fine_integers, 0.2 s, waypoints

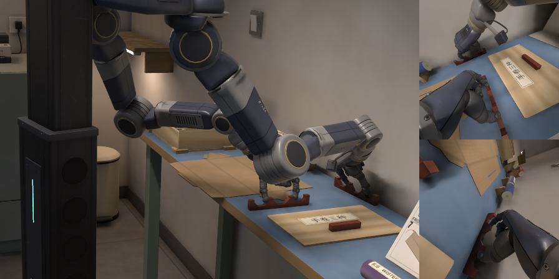R 644 -214 30, 52 -9 -85, 18 98 0, 45, tips 15 6 124, 15 88 125, 6 44 68, -10 40 60, -21 40 54. L 408 -167 31, -11 -39 -92, -96 29 0, 45, tips 15 -5 124, 15 -87 125, 6 -44 69, -10 -40 61, -21 -40 55. Base. Camera -701 -1246 580, 61 75 -26, 79 -62 5
64388,-21394,3046,2332,25734,-641,4490,1497,584,12447,1488,8766,12533,613,4383,6802,-981,3993,6017,-2104,3987,5445,40771,-16744,3080,16565,-22435,3532,4510,1488,-542,12444,1473,-8724,12549,614,-4380,6863,-1008,-3987,6073,-2085,-3996,5459,0,0,0

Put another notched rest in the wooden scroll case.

64424,-21345,3497,2329,25734,-644,2991,1614,2950,12243,1647,6373,12339,612,4383,6542,-983,4045,5746,-2099,4042,5270,40770,-16792,3564,16565,-22437,3536,3010,1688,-2843,12246,1630,-6453,12354,614,-4380,6659,-1013,-4034,5854,-2087,-3985,5285,-2,-6,0
